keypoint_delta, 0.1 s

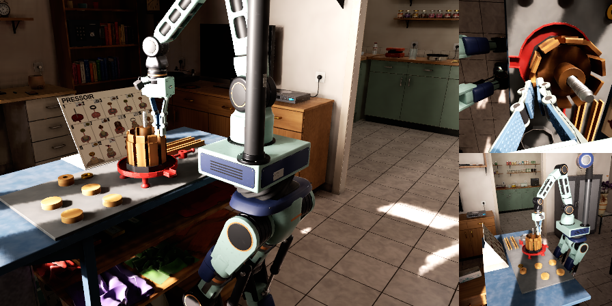R -236 366 1288, 0 100 1, -92 0 39, 7. Base. Camera 1363, 0 33 94, 100 -1 0

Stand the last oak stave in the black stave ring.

R500511500494500503506500497 B500500500
